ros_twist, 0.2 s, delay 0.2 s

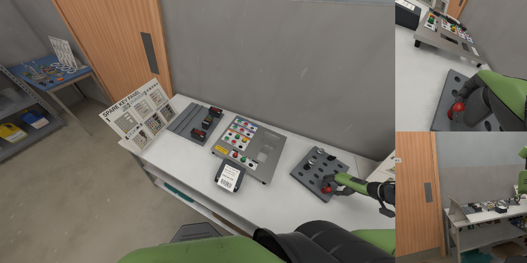R 255 -640 59, 0 1 -100, 95 31 0, 17, tips 15 31 125, 24 62 125, 7 63 125, -10 40 63. Base. Camera 127 -9 702, 64 -7 -76, -10 -99 0

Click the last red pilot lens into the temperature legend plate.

twist: {linear: {x: 0.006, y: 0.008, z: 0.097}, angular: {x: 0.09, y: 0.03, z: 0.54}}
gripper: {position: 0.002}
thumb: {thumb_x: 0.000, thumb_y: 0.005, thumb_z: 0.000}
index: {index_x: -0.002, index_y: -0.005, index_z: 0.001}
middle: {middle_x: 0.000, middle_y: 0.000, middle_z: 0.000}
ring: {ring_x: 0.000, ring_y: 0.000, ring_z: -0.009}
cmd_vel: {linear: {x: 0.000, y: 0.000}, angular: {z: 0.00}}
